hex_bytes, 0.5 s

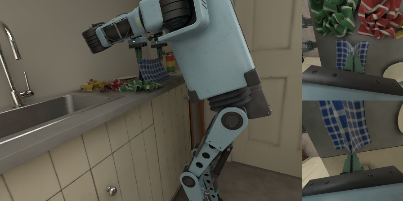R 67 11 1192, 0 100 0, -85 1 52, 3. L -69 10 957, -1 100 0, -73 -1 69, 3. Base. Camera 1064, -3 26 96, 99 12 0

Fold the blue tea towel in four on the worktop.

7FB6FE57E800800800FDC7C76FE57B80280D93FFFF800800800
